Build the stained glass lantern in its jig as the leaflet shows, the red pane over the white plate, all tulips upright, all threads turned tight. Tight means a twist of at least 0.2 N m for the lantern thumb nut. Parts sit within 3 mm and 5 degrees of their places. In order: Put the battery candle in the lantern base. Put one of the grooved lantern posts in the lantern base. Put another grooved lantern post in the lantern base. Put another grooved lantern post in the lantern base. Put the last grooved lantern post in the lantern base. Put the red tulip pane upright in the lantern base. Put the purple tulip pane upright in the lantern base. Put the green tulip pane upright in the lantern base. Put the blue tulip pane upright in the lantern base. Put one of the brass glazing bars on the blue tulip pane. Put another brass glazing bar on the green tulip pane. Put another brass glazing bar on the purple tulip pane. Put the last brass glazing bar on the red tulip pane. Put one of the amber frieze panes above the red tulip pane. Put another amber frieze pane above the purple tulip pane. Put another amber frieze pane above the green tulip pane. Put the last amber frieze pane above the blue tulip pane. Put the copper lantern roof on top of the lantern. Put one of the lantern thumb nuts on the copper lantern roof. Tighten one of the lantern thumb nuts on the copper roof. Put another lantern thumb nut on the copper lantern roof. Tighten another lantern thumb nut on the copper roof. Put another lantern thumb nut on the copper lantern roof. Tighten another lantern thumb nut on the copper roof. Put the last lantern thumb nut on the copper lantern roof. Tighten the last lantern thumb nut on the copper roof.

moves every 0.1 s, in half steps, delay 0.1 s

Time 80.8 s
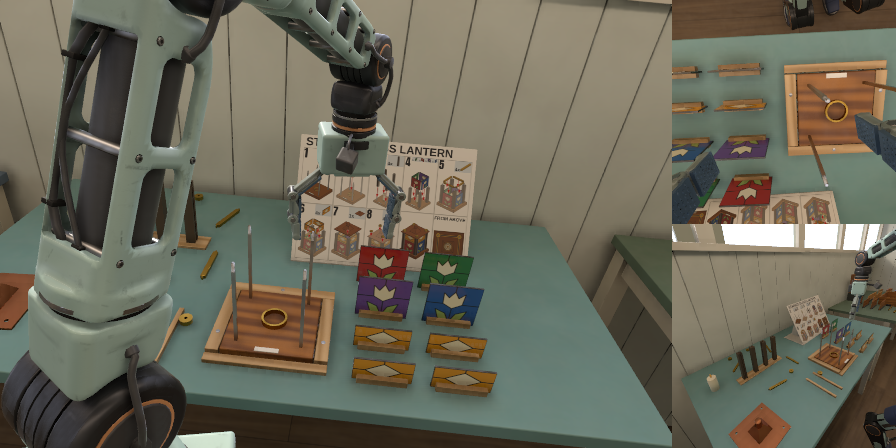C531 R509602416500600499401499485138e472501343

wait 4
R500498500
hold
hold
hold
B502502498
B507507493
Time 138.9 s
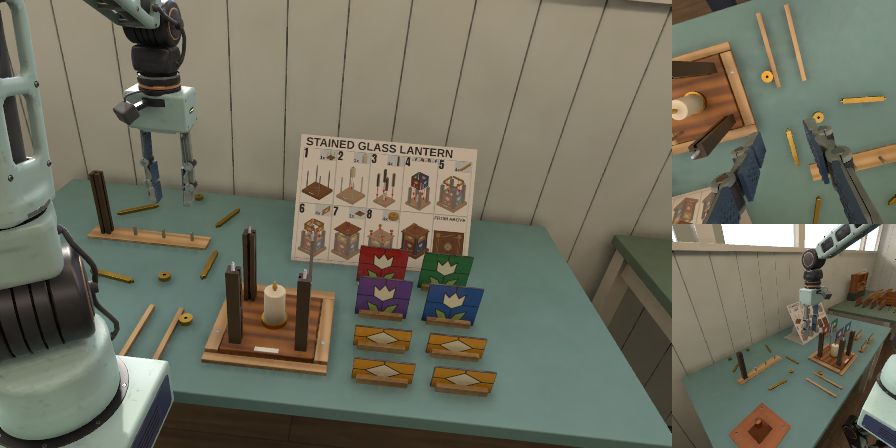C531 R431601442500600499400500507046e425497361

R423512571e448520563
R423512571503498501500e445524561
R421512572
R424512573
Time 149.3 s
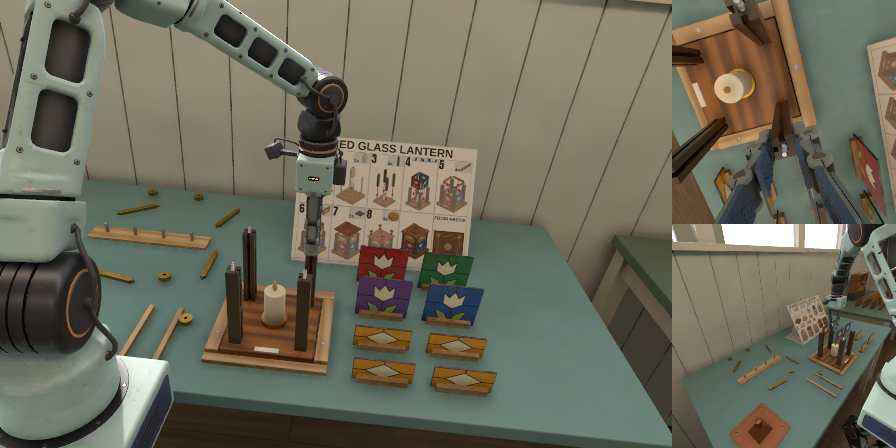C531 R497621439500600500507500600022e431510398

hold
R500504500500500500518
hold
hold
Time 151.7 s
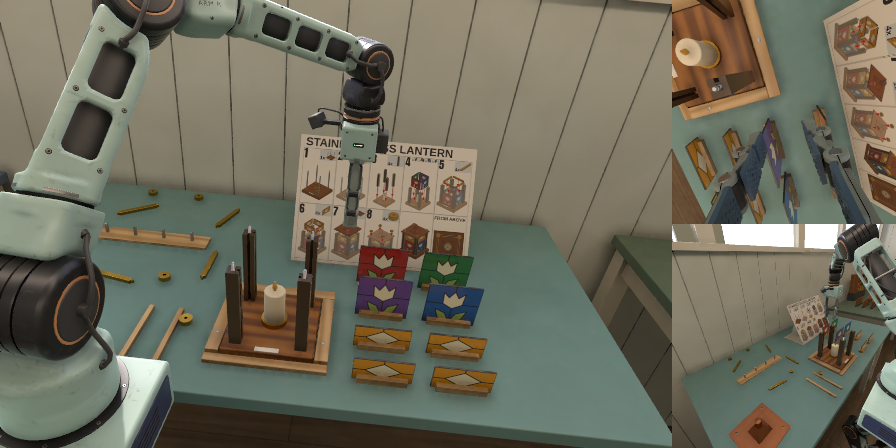C531 R517612453500600499507501600043e443522410

R568554550
R559546543
R551540537
R536528526
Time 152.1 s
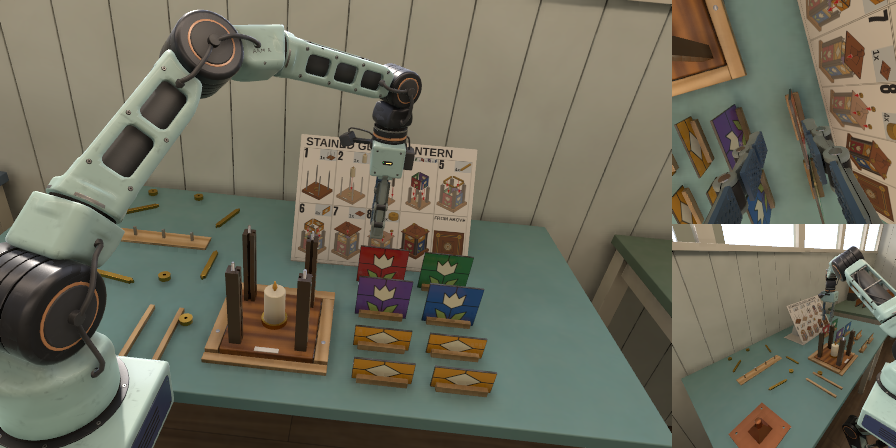C531 R531624464499600499507501600043e458538418

R520516516
R509506507
hold
hold
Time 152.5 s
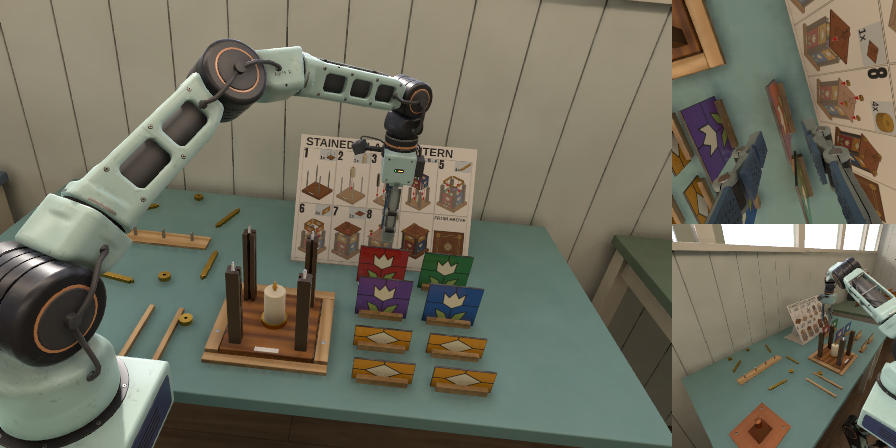C531 R536628468500600500507500600043e464544419

hold
R499508498502498499500
R500516494503500501500
R499528492504500501500
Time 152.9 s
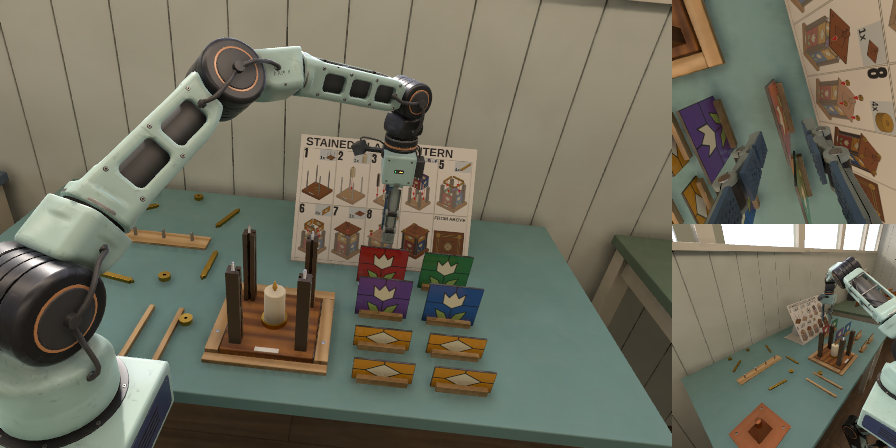C531 R536629467500600500507500600043e464544419

R499538492504500501500
R499542496
R500540500e498516511
R501530502
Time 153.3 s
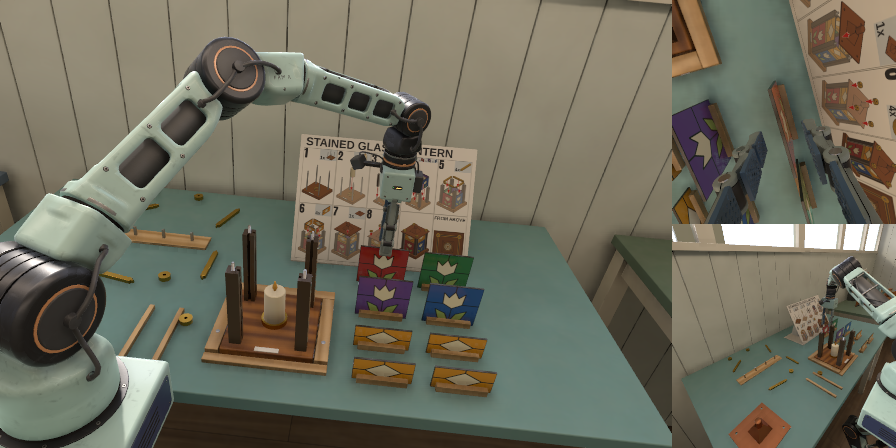C531 R536636466499600503507497600043e464544420

R500520500
hold
hold
hold
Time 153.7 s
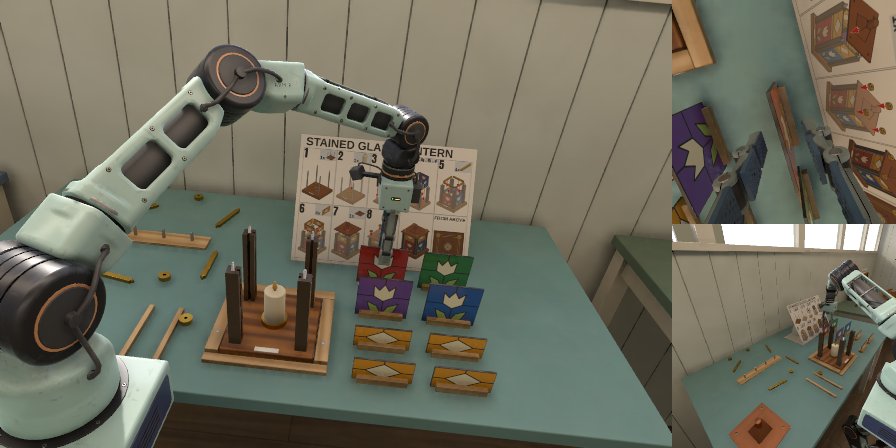C531 R536641466499600503507497600043e464546421

R500500500500500500460
R500500500500500500460
R500500500500500500460
R500500500500500500464
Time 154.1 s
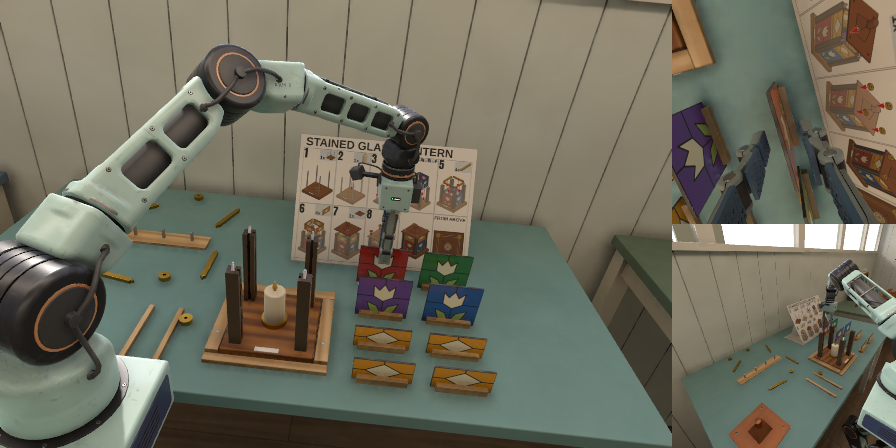C531 R536641466499600503507497600030e464546421

hold
hold
hold
hold
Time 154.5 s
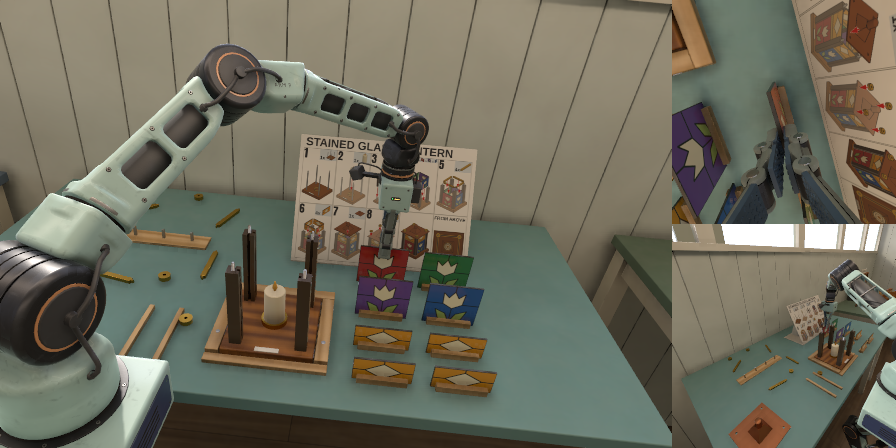C531 R536641466499600503507497600003e464546421

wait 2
R500492500
R500480500
R499462498
R496444495
R488428489
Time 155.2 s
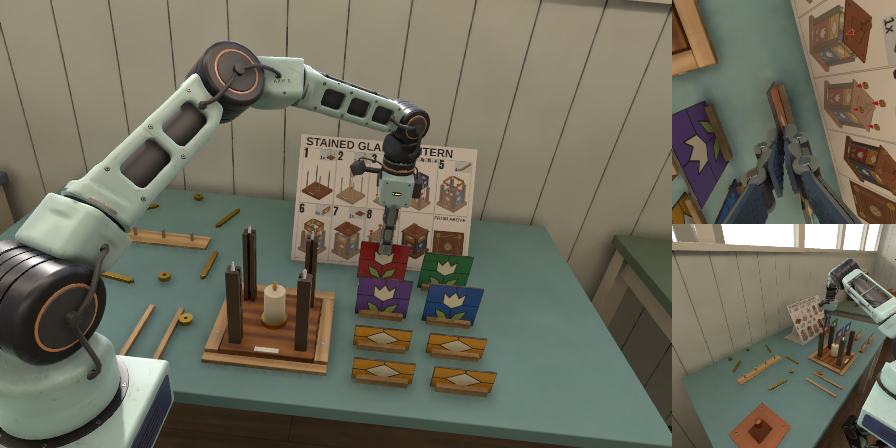C531 R536637466500600503507497600003e463544420

R480418484
R470412474
R461412467498500501500
R457410460
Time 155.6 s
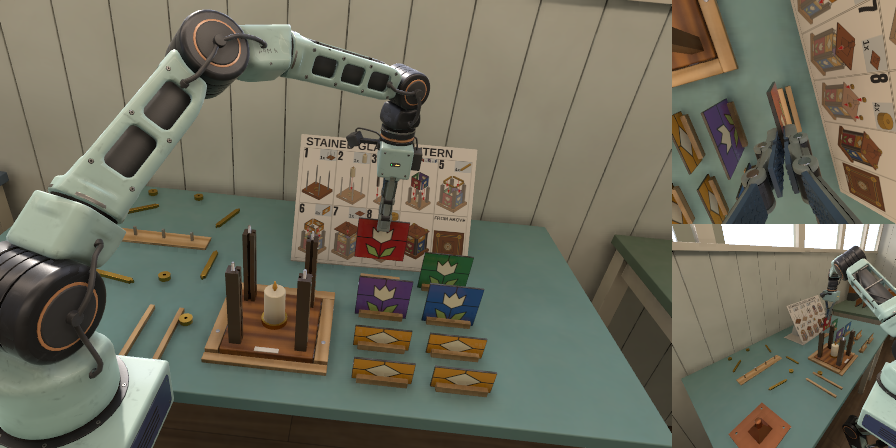C531 R532620462500600503507497600003e458534416

R454412459e450446466
R454414459496500501500e452450464
R452416459e456450458
R448422454
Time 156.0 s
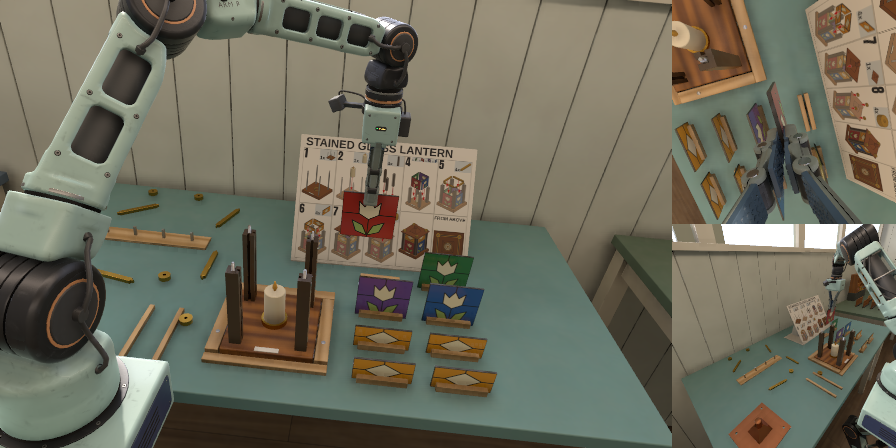C531 R522600454500600503507497600003e447520407

R442436448
R435456442496500501500
R430474439
R425490435
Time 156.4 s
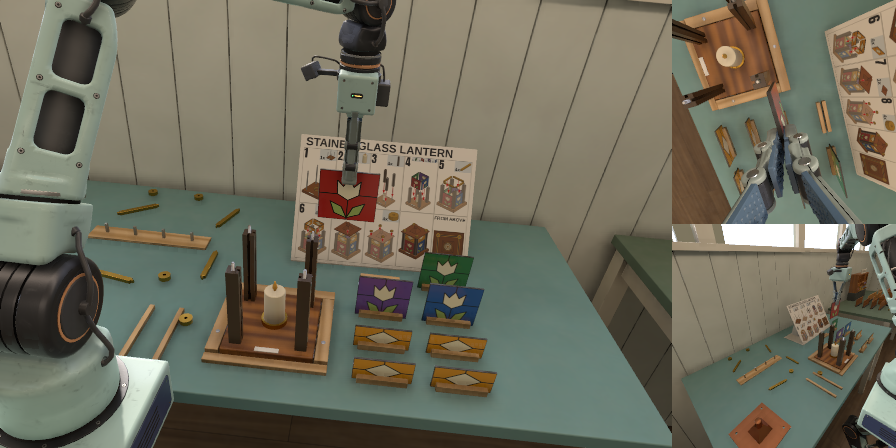C531 R510586443500600502507498600003e436508394

R424502433496500501500
R430508439
R446508453
R463504466
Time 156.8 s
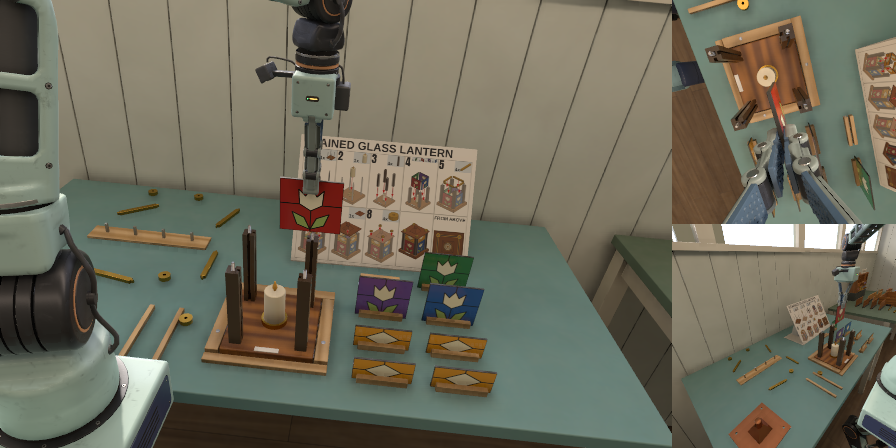C531 R494586429501600500507500600003e429499371

R476502479
R487502492
hold
hold
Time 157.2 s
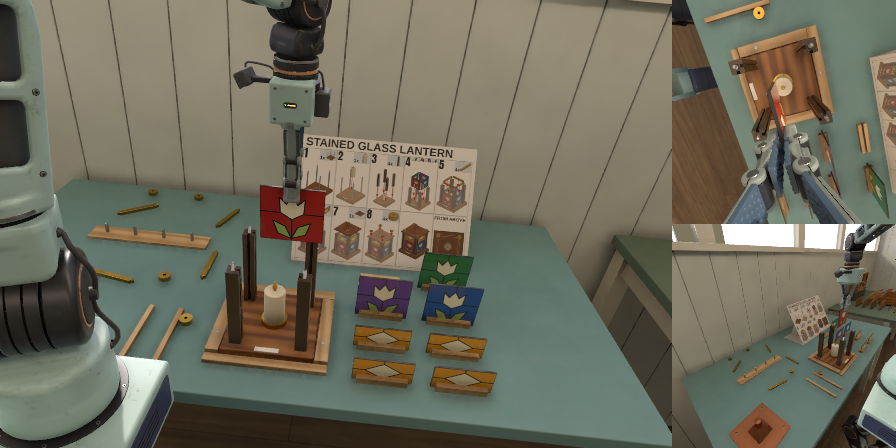C531 R488587423500600500507500600003e430497360

hold
R497500492
R490502482
R481504469
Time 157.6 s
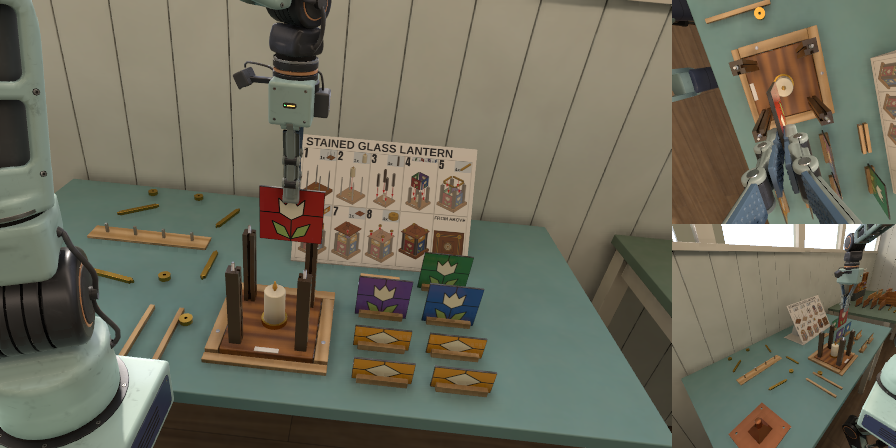C531 R487587423500600499507501600003e430497359

R475504458
R474506454
R475510460e528508433
R482516472e519506457
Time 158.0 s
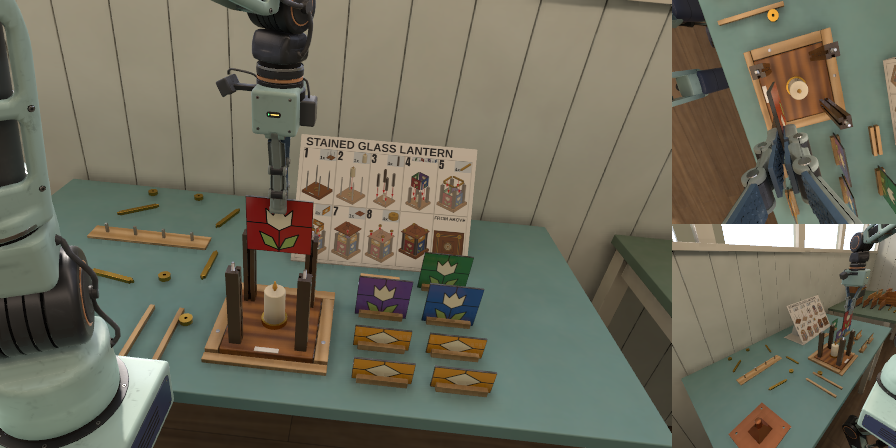C531 R483588415501600500506500600003e436497343

R490518484e506504487
R495522493498502501500e499500503
R499520498e499500509
R500516500
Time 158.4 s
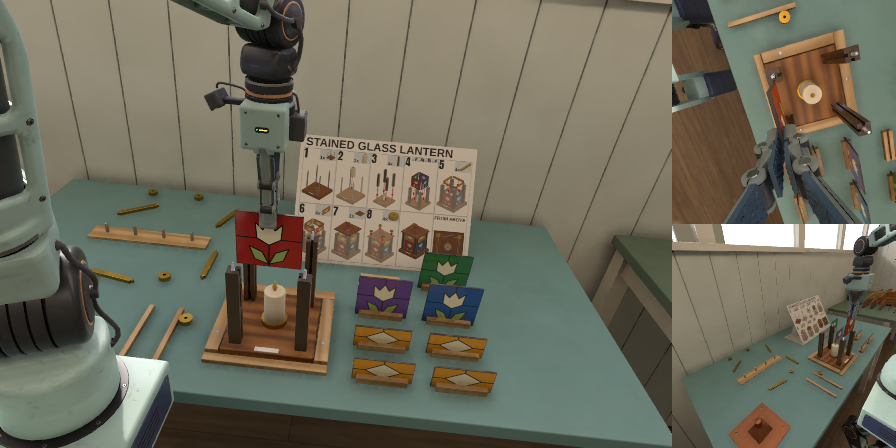C531 R480592410500600499507501600003e438498337

R500510500
hold
hold
hold
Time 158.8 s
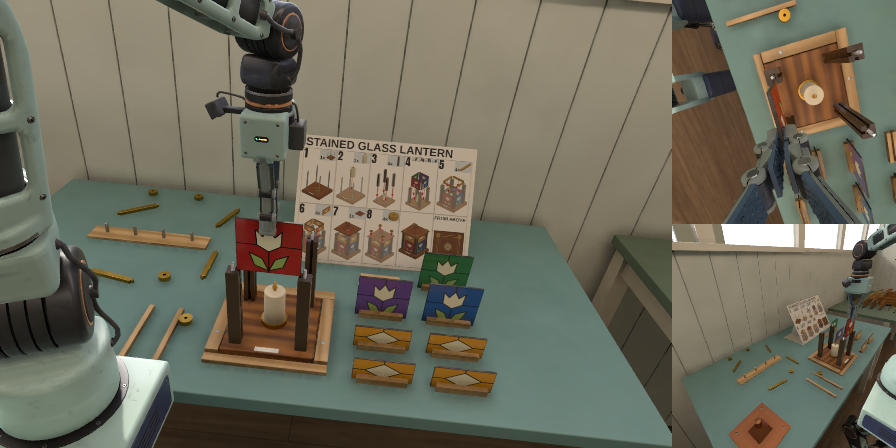C531 R480594410500600499507501600003e438497338

R500500500
R500502500
R500504500
R500506500
R500506500
hold
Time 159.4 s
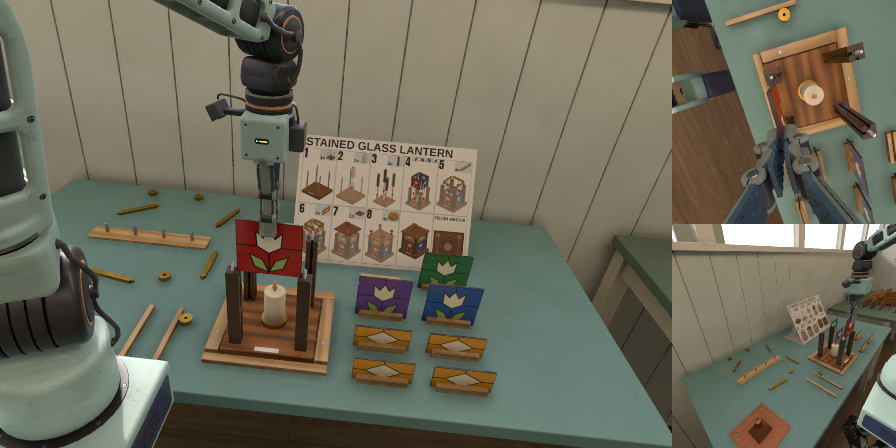C531 R480595411500600499507501600003e438497339

hold
R500500500
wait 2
R500510500
R500524500
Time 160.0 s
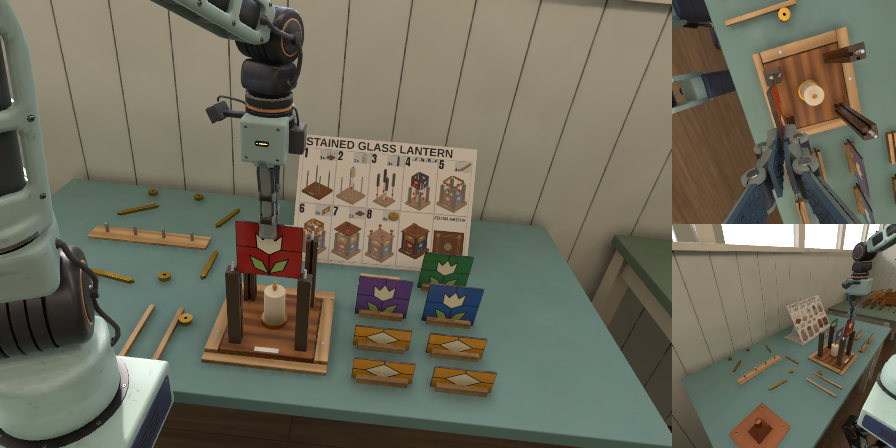C531 R480596411500600499507501600003e438497339

R500546500
R500562500
R499570503500498500500
R500574500
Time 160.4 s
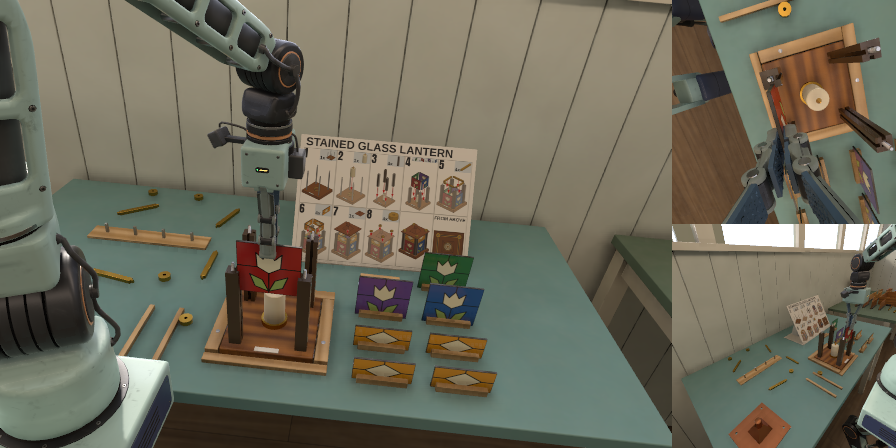C531 R480608410500600499507501600003e435497346

R500574500
R500574500
R502572499
R502566499
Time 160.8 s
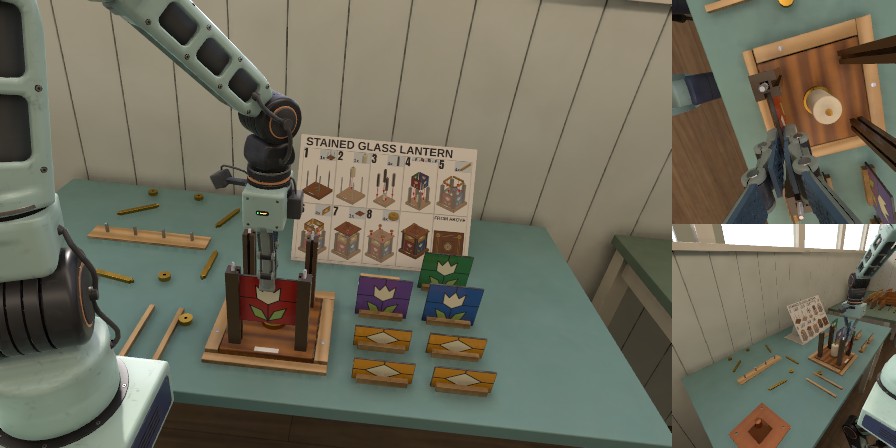C531 R480624410500600499506501600003e428498366

R500550500
R500534500501500497500
R499520498
R499508498
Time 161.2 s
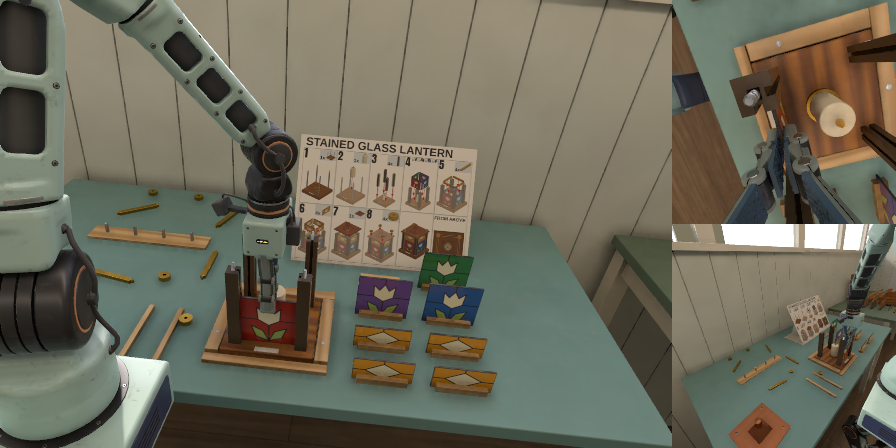C531 R480635410500600499507501600003e427501379

R500502500
hold
hold
R500502500500500500516
hold
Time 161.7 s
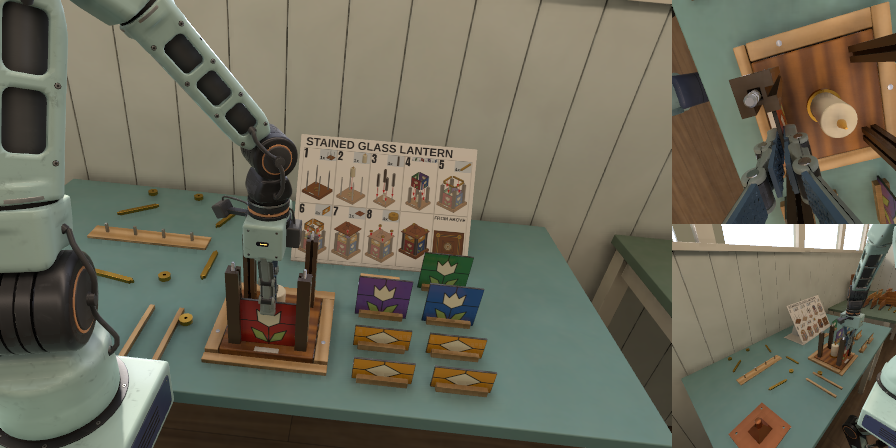C531 R480635410500600499507501600003e428501380

hold
hold
hold
hold
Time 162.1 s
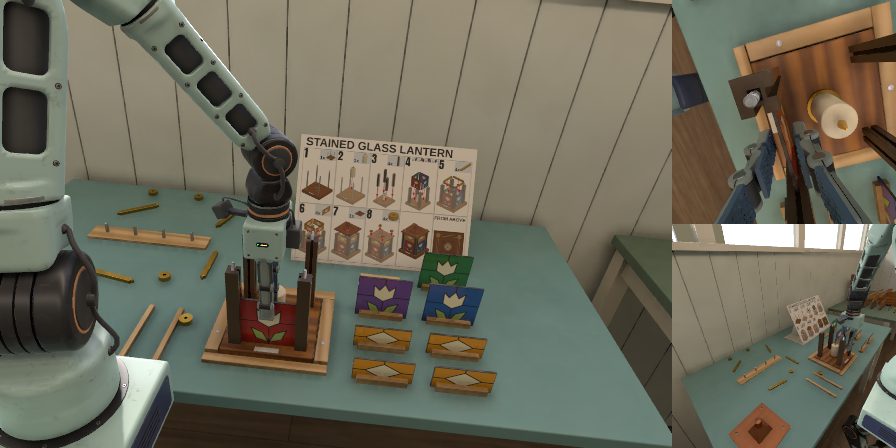C531 R480636410500600499507501600022e428502380

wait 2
R500492500
R500482500
R500466500
R501452502
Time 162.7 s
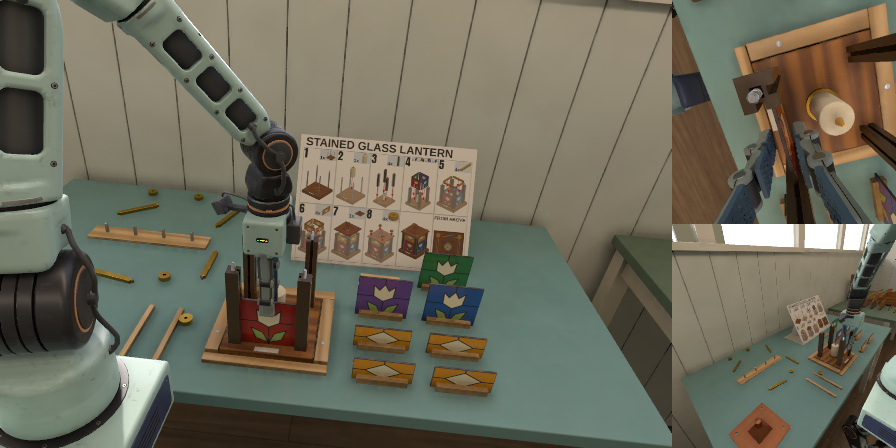C531 R480633410500600499506501600022e428501378

R508436506
R518426509498500501520
R528422514
R541426520
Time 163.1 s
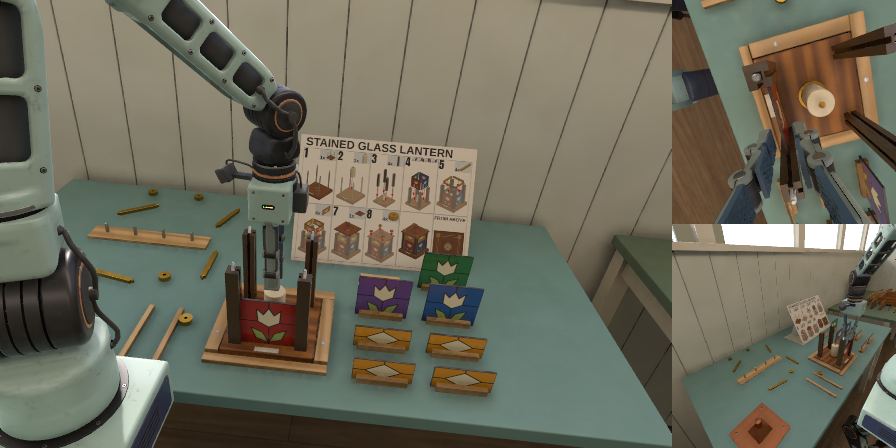C531 R483618412500600499506501600022e428498365

R555434532500500500500e492508543
R568448538
R576470543
R581492544
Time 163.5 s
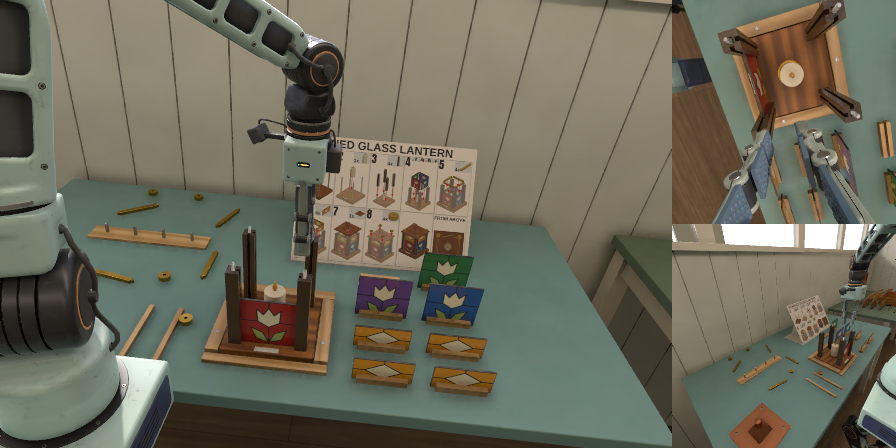C531 R496605419500600500507500600033e428499372

R583514543
R581532544
R578548543
R573556540
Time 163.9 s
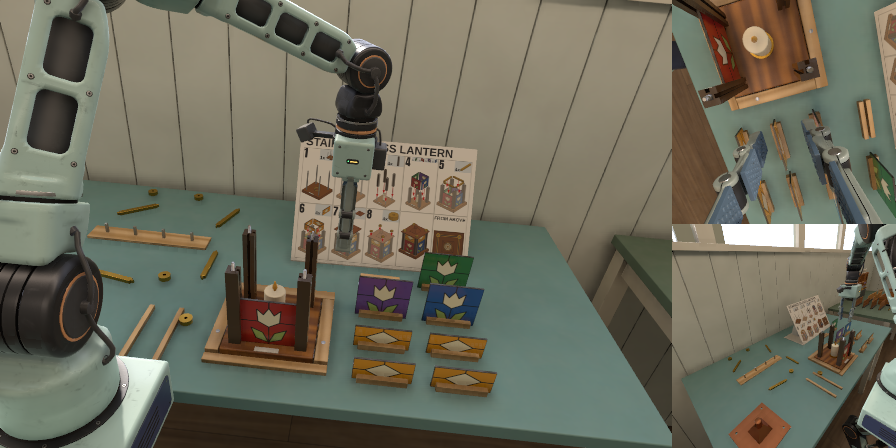C531 R513609428499600499507501600042e436508394

R571562539
R567560536
R560554534
R550544527503500497500
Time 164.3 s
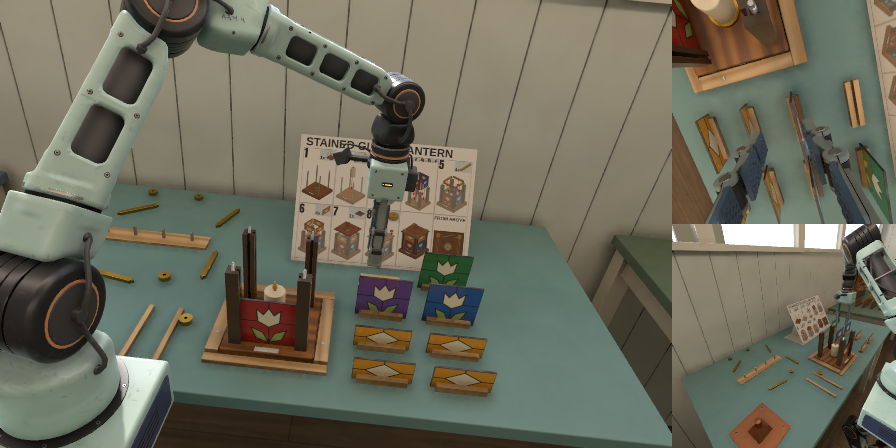C531 R528622436499600499507501600042e449521407

R534532518
R521520512
hold
R503502501
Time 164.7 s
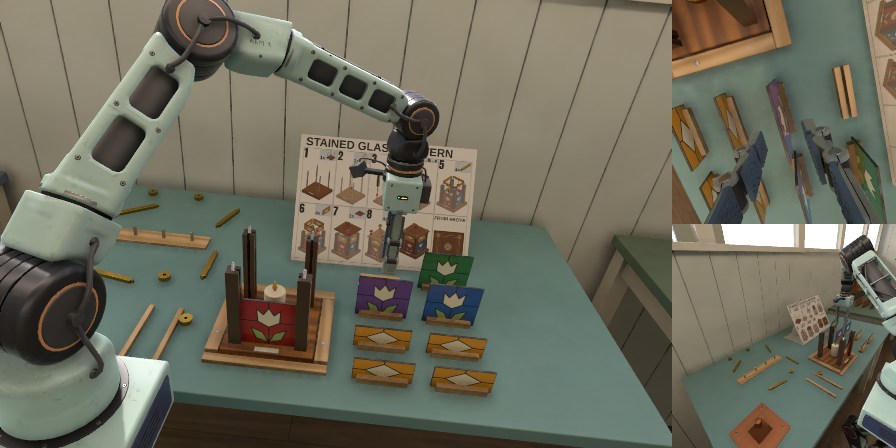C531 R535628440500600500507500600042e457529411

hold
hold
R499508498502500499500
R498516494503500501500
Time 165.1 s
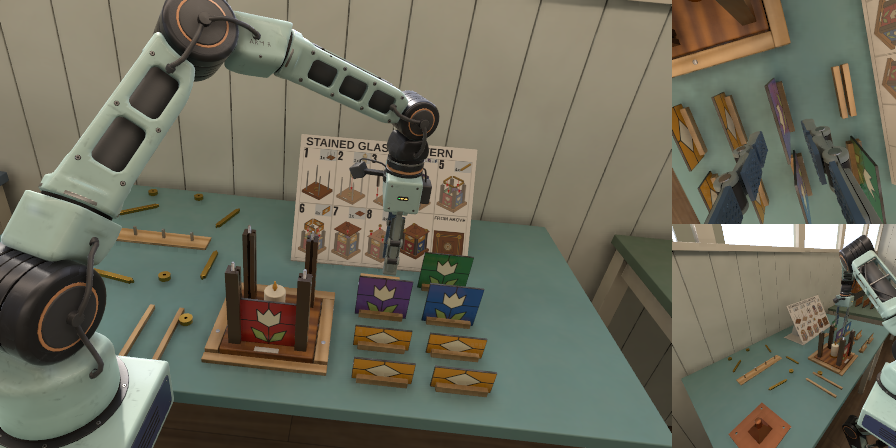C531 R535628440500600500507500600042e457529411

R499530492504500501500
R499540492504500501500
R499542496
R500538500
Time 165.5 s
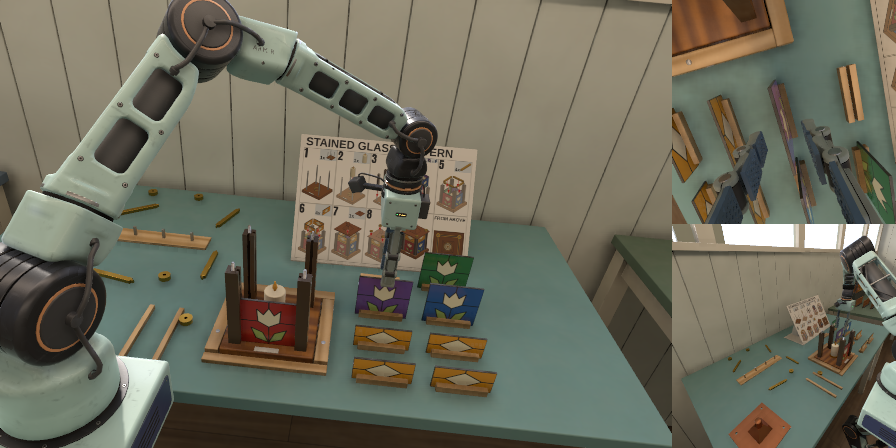C531 R534635438499600503507497600042e458529411

R500528500
R500518500
R500510500
hold
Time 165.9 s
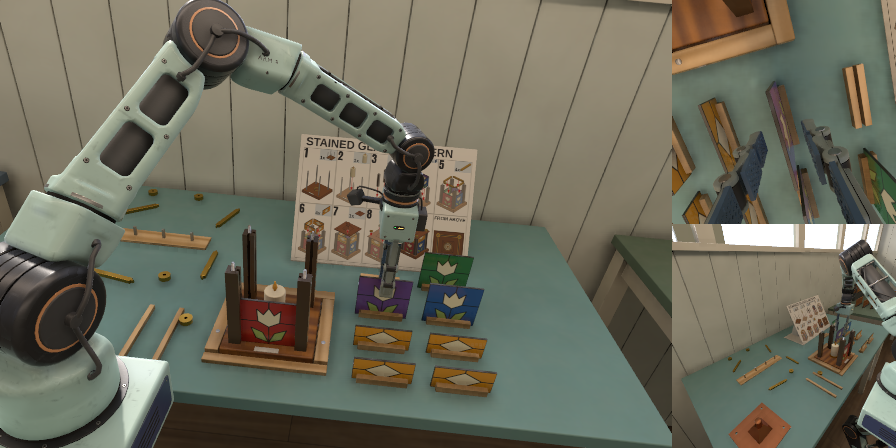C531 R534641439500600503507497600042e459531413

hold
R500498500500500500460
R500498500500500500460
R500500500500500500460
R500500500500500500466
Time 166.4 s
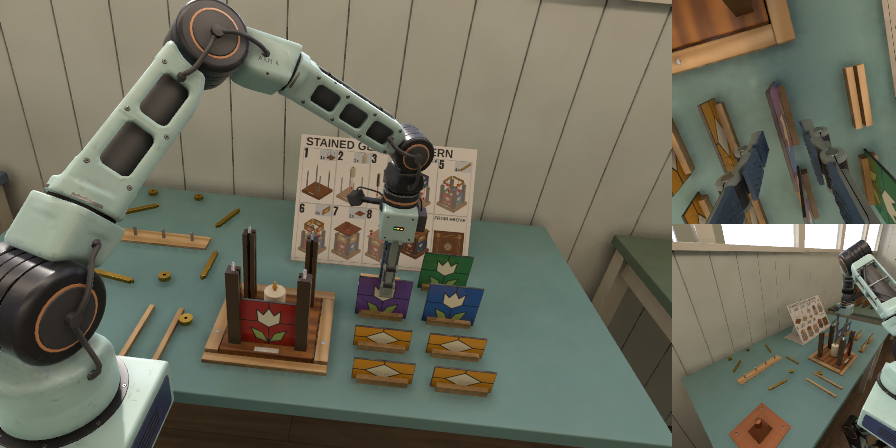C531 R534641439500600503507497600034e460532413

Re496504506
hold
hold
hold
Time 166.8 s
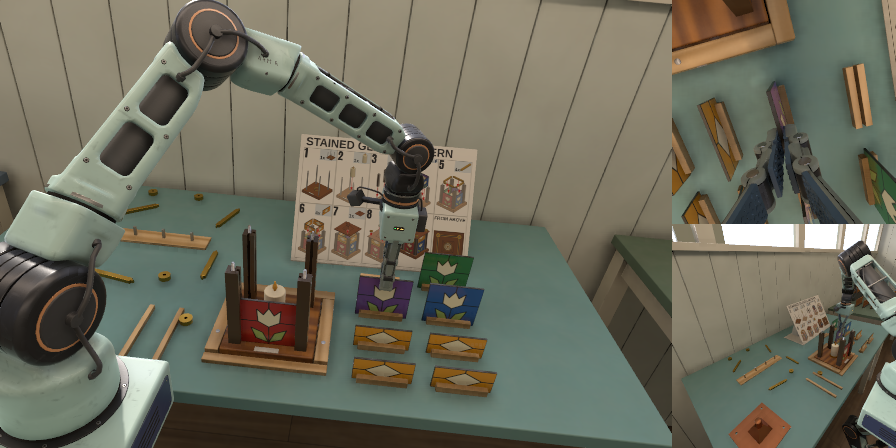C531 R534641439500600503507497600003e459532413

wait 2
R500490500
R499480498
R497464499500498500500
R498452501500496500500
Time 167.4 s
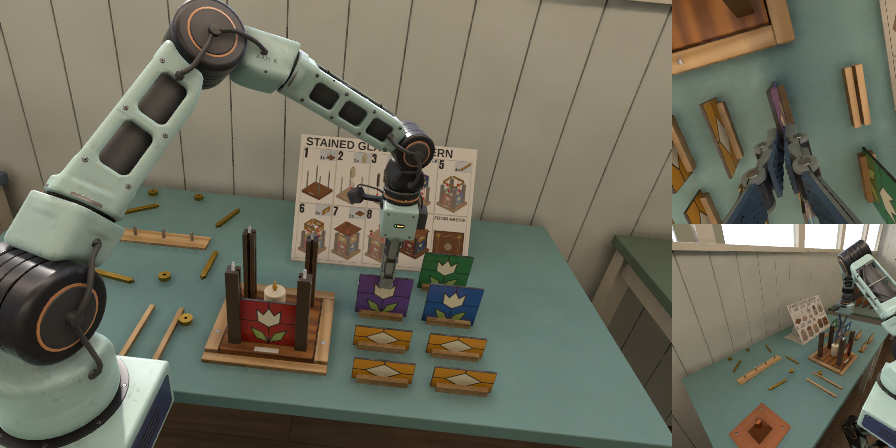C531 R534639439500600503507497600003e459531413

R494448502500490500500
R492452503500482500500
R488462502500474500500
R485472505499466498500
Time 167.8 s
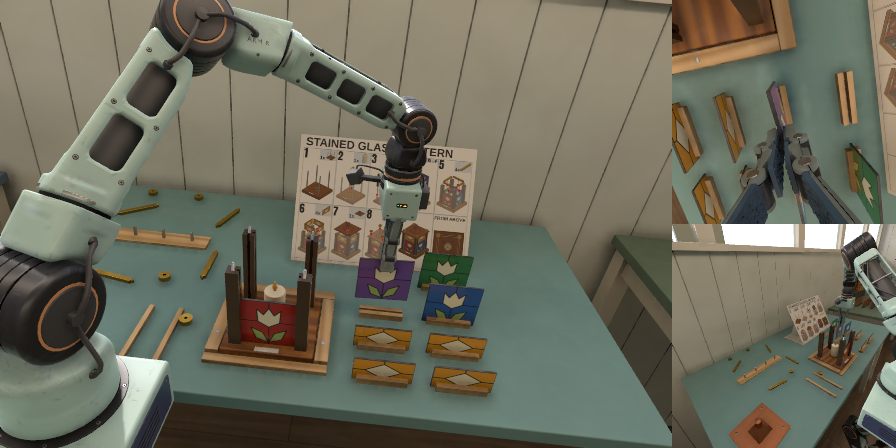C531 R533628439500600503499497600003e456526409

R483478506499464498500
R483480506500462500500
R482482504498462501500
R482482504498462501500
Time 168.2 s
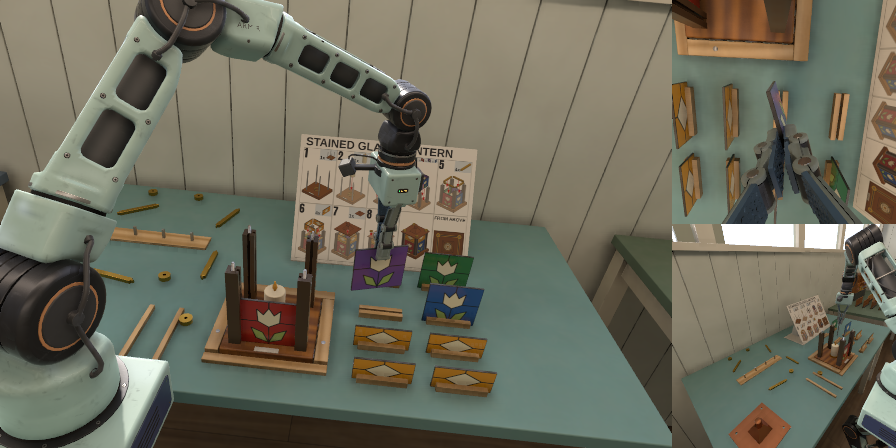C531 R530623440500600503472497596003e454522406

R483480506500462500500
R482480504499462498500
R482482504499464498500
R483482506500464500500
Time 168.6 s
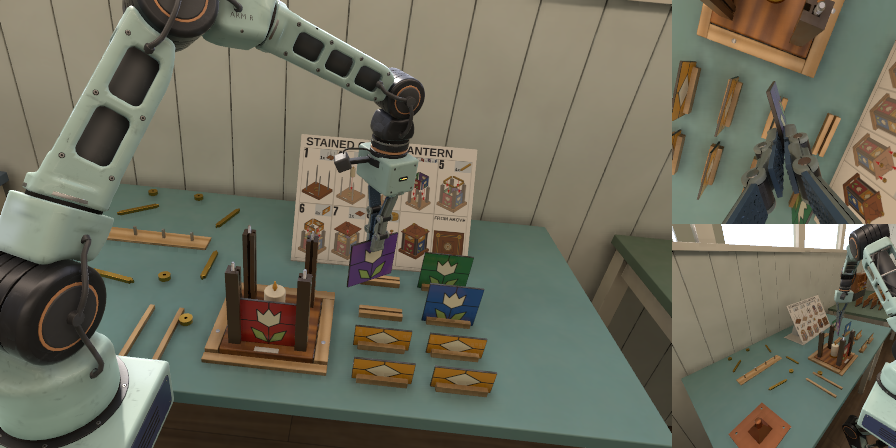C531 R526619441500600502445498583003e452518403

R483482506500462500500
R484482503500462500500e489490491
R482480504500462500500
R483480506500462500500
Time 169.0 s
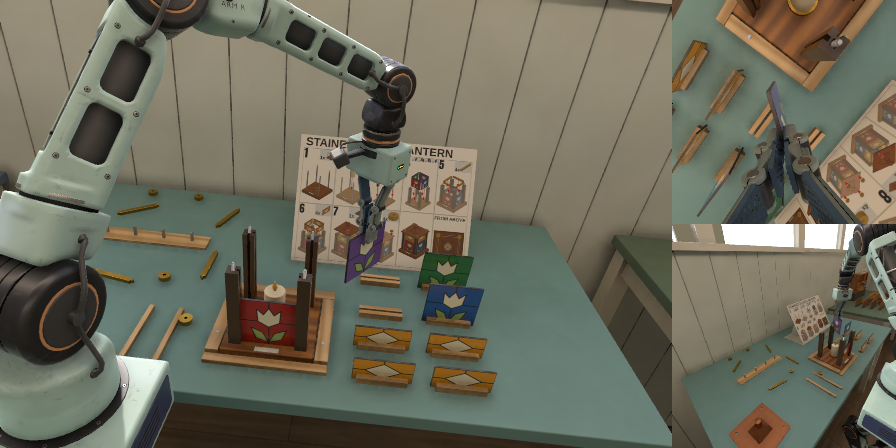C531 R522615442499600502423498564003e450516400

R482482504499462498500
R482482504499462498500
R483482506500462500500
R485482505498462501500
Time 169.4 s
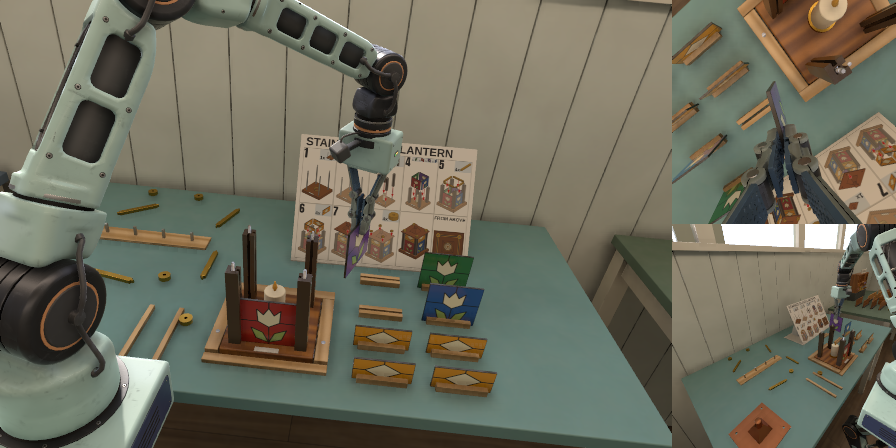C531 R518611443500600502408499540003e448513397

R483480506498462501500
R482480504500462500500
R482482504500464500500
R484482503500462500500
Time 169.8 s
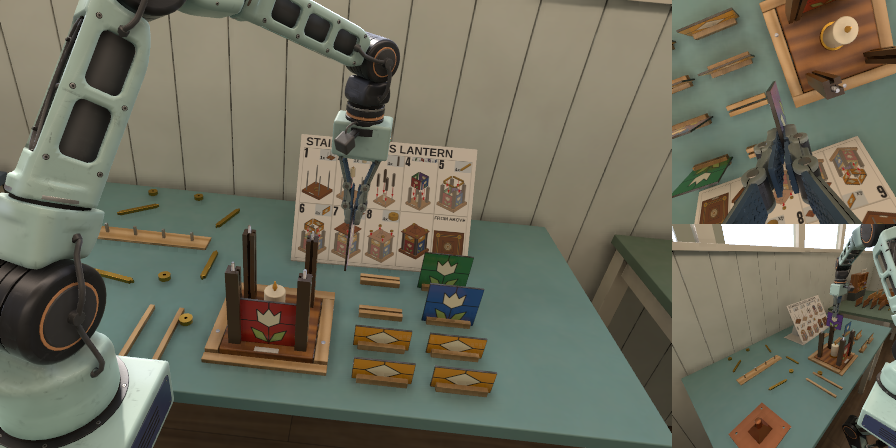C531 R515607444499600501401499511003e447511394

R483482506500462500500
R482480504499462498500
R482480504499462498500
R481482507500462500500
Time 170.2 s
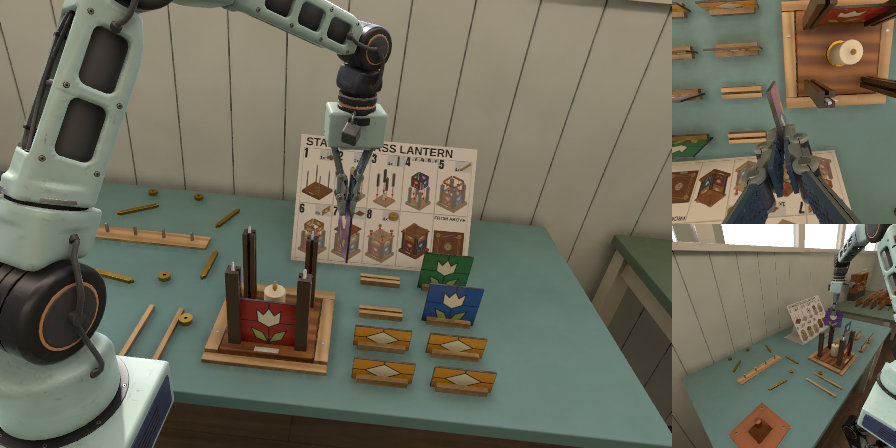C531 R511603445500600501402500482003e446508391

R483482506500462500500
R482482504498464501500
R482482504498462501500
R483480506500462500500
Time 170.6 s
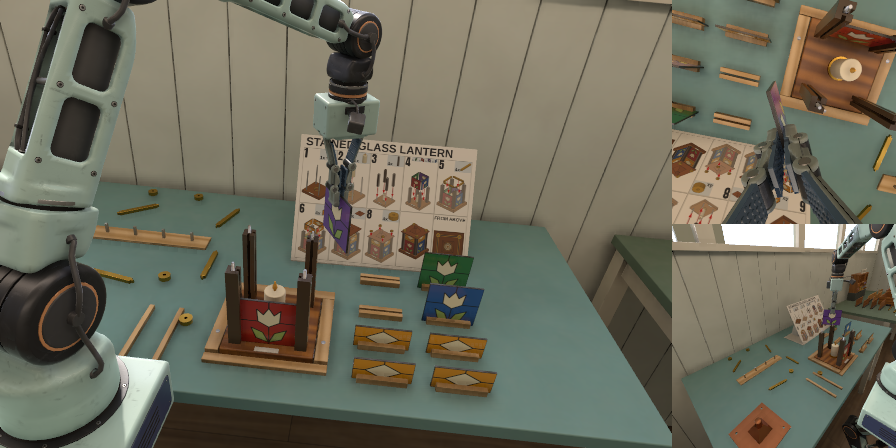C531 R507599446500600500411500454003e445507388

R483480506500462500500
R482482504500462500500
R484482503500462500500
R482482504500462500500
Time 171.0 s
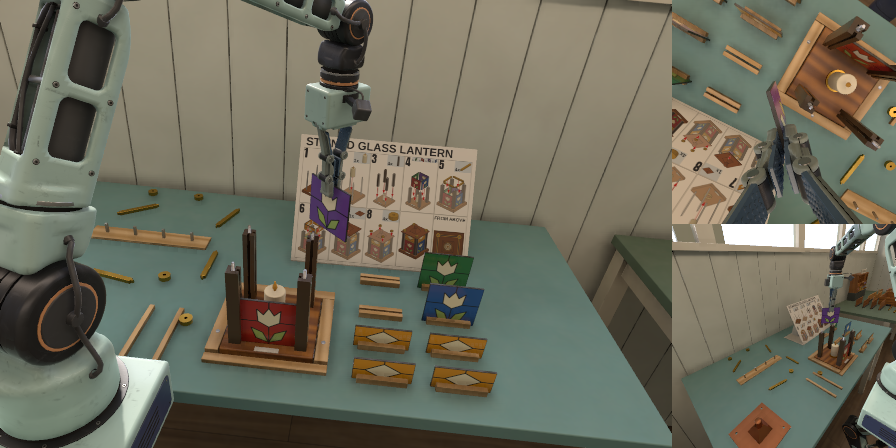C531 R503595447500600500428500430003e444506385

R483484506500462500500
R483484506500462500500
R483484506498462501500
R482486504498462501500
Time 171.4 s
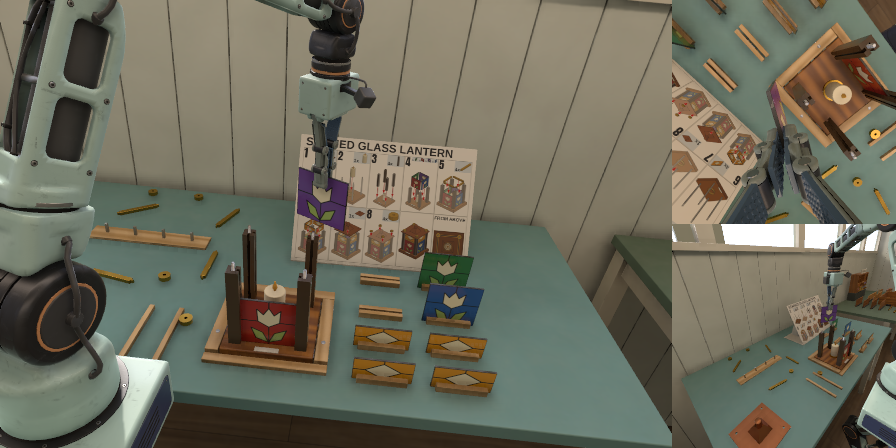C531 R500591448500600500451500413003e443504383

R485488505500464500500
R482488504500464500500
R484488503500468500500
R489492504500474500500
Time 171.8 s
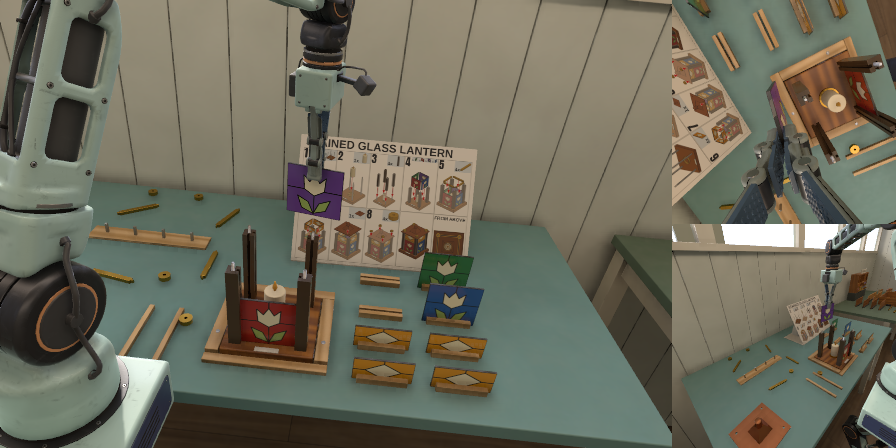C531 R496588449500600499478499402003e442504382

R492494503500482500500
R494496502500488500500
hold
R500498500
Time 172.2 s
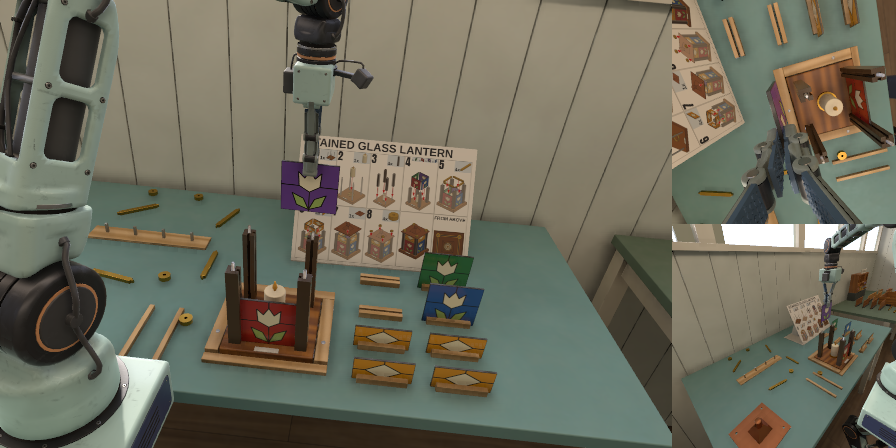C531 R494587450500600499493499400003e442503381

hold
hold
R494500494
R485502486
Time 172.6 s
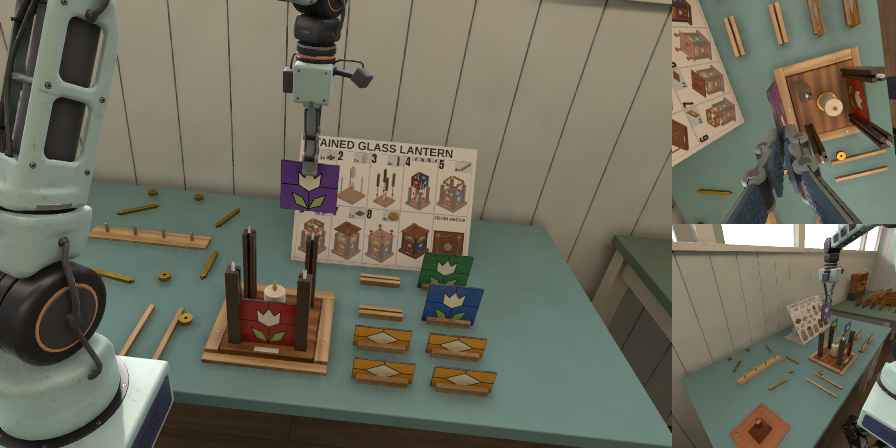C531 R494587450500600499494499400003e442503381

R471504476
R462506469
R459506468
R462510469
